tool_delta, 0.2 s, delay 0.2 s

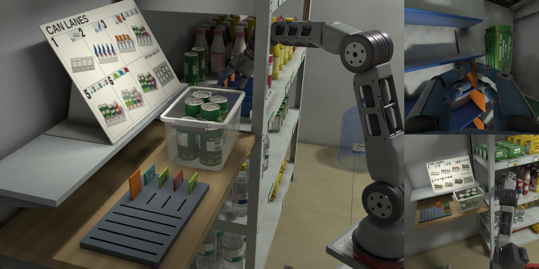R 79 530 1467, -56 82 7, -76 -55 35, 2, tips 19 -7 145, 18 11 148, -18 11 148, -18 -8 145. Base. Camera 600, 0 44 90, 100 1 0

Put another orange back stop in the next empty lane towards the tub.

R500500501500500500505t500496499i500503499m500503499r500495500 B500500500
